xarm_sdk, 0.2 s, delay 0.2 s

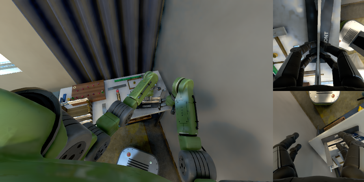R 444 -94 232, 0 0 -100, 0 100 0, 104, tips 18 -60 147, 18 60 146, -18 60 146, -18 -60 146. L 552 73 107, 0 0 -100, -93 -37 0, 0, tips 18 8 146, 18 -8 146, -18 -8 146, -18 8 146. Base. Camera 101 21 897, 52 17 -84, 31 -95 0
right.set_servo_cartesian([444.3, -93.5, 232.1, -180.0, -0.1, 180.0])
right.set_gripper_position(699)
right.move_thumb(18.4, -59.9, 146.6)
right.move_index(18.4, 59.8, 146.5)
right.move_middle(-18.4, 59.8, 146.5)
right.move_ring(-18.4, -59.9, 146.5)
left.set_servo_cartesian([552.3, 73.0, 106.6, 180.0, 0.1, -68.4])
left.set_gripper_position(0)
left.move_thumb(18.5, 7.6, 145.8)
left.move_index(18.4, -8.3, 145.9)
left.move_middle(-18.4, -8.2, 145.7)
left.move_ring(-18.4, 7.9, 145.8)
base.move(0.0, 0.0, 0.0)

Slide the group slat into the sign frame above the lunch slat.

right.set_servo_cartesian([444.0, -93.4, 232.3, -179.9, -0.1, 180.0])
right.set_gripper_position(703)
right.move_thumb(18.4, -59.5, 147.0)
right.move_index(18.4, 60.2, 146.4)
right.move_middle(-18.4, 60.2, 146.4)
right.move_ring(-18.4, -60.3, 146.4)
left.set_servo_cartesian([552.4, 72.7, 86.0, 180.4, -0.1, -68.4])
left.set_gripper_position(5)
left.move_thumb(18.5, 8.9, 145.9)
left.move_index(18.4, -9.4, 146.0)
left.move_middle(-18.4, -9.3, 145.8)
left.move_ring(-18.4, 9.1, 145.9)
base.move(-0.2, 0.0, 0.0)
